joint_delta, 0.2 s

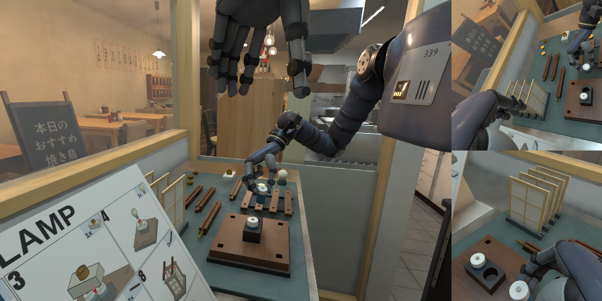R joints 4 33 -27 130 31 -70 48, 409 -83 124, -9 47 -88, 99 11 -4, 18, tips 15 29 124, 24 62 125, 6 62 125, -10 43 56, -22 42 51. L joints 62 59 -31 116 98 -90 -8, 451 230 387, 0 0 -100, -50 87 0, 96, tips 15 12 123, 21 -106 124, 4 -106 125, -13 -107 122, -28 -104 102. Torso joints 764. Base. Camera 482 520 380, 4 -97 -24, -100 -5 2

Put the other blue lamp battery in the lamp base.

R507468503462554560488485t504520493i498488496m500492497r500500500l501500500 B500500500
